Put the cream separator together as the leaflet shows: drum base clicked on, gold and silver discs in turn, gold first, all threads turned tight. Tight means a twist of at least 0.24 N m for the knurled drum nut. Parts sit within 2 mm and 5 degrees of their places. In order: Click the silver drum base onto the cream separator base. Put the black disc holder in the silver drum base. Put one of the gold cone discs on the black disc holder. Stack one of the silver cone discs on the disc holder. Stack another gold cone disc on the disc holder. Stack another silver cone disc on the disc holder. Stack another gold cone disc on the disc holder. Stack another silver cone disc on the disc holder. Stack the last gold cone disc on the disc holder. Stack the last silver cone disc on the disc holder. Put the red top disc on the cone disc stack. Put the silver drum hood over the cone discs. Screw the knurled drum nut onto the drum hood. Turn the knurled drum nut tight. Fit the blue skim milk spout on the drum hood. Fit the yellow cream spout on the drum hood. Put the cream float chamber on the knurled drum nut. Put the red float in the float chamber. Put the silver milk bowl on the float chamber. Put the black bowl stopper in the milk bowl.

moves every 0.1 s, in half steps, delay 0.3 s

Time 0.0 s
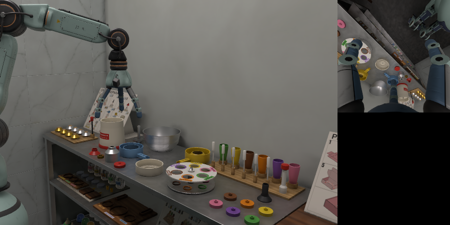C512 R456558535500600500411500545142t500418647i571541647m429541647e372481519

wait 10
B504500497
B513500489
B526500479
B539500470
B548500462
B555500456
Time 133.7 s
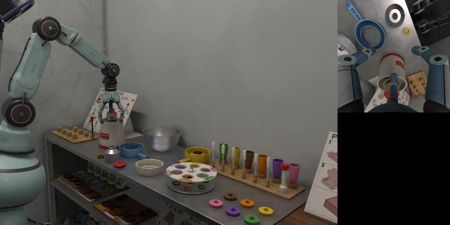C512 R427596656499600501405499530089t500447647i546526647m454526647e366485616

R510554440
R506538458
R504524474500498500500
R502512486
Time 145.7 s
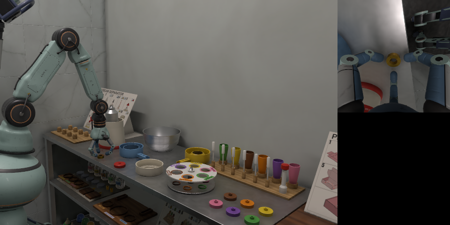C512 R414639645500600500400500502048t500468633i528516633m472516633e384497627

hold
Rt500505500i495497500m505497500
Rt500511500i490494500m511494500
Ri489494500m511494500
Rt500511500i490494500m510494500
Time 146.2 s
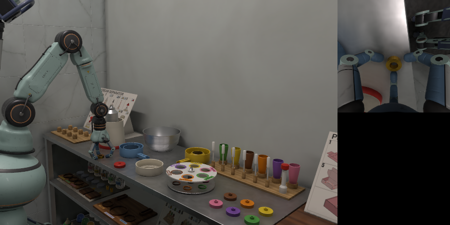C512 R414641645500600500400500502048t500468633i528516633m472516633e386498628

Rt500504497i495497496m505497496
Rt500510493i487493489m513492489
Rt500515488i480489482m520488482
hold
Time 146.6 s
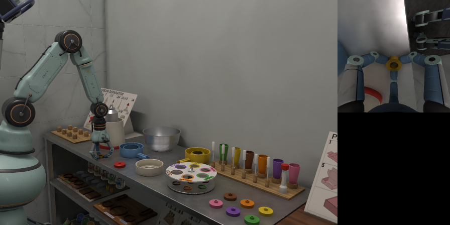C512 R414640645500600500400500502029t500478634i520511634m480512634e385498628

Ri480489485m519488485
hold
hold
R500484502500498500500
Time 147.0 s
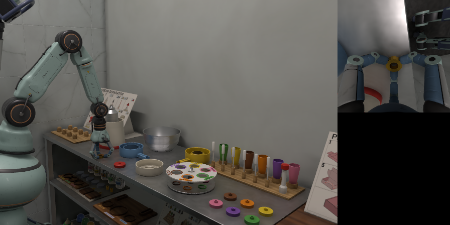C512 R414641645500600500400500502028t500479632i520511632m482512632e386498628

R500464506500494500500
R502438520500488500500
R506420538500482500500
R508412556500480500500
